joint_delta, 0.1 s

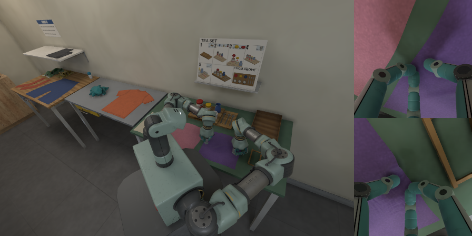R joints 92 1 -104 83 -120 97 -9, 494 48 17, 5 -9 -100, -49 -87 5, 12, tips 0 -32 147, 5 -2 142, -5 -2 142. L joints 80 52 -90 126 -136 113 38, 378 248 16, -5 9 -99, 100 1 -5, 10, tips 0 28 146, 5 -1 144, -5 -1 144. Torso joints 269. Base. Camera -35 -350 892, 27 70 -66, 88 -46 -13

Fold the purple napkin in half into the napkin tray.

R498499499498500500499515t500509500i516513504m485512504 L500500500500500500500516t500495501i515489503m485490503 B500500500
